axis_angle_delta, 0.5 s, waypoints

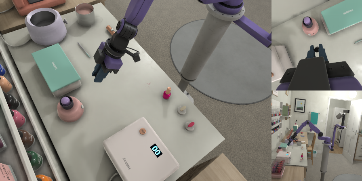R 639 -12 142, 48 -11 -87, -23 -97 0, 17. Camera 778 362 695, -34 -39 -86, -82 57 7

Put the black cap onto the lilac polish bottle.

position: 9.6 -0.3 0.0; rotation: -0.06 0.00 1.00 6.9; gripper: 0.0
